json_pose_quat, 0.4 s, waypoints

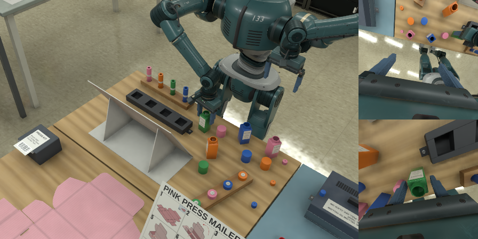R 340 17 923, -1 1 -100, -12 -99 -1, 60. L 241 257 1189, 0 0 -100, 0 -100 0, 110. Base. Camera 1342 638 2050, -57 -43 -70, -64 77 4
{"right": {"position": [0.340, 0.017, 0.923], "rotation": [0.003, -0.998, 0.060, 0.006], "gripper": 0.060}, "left": {"position": [0.241, 0.257, 1.189], "rotation": [0.000, 1.000, 0.000, 0.000], "gripper": 0.110}, "base": [0.000, 0.000, 0.000]}

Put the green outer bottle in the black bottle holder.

{"right": {"position": [0.340, 0.017, 0.918], "rotation": [0.003, -0.998, 0.060, 0.005]}}
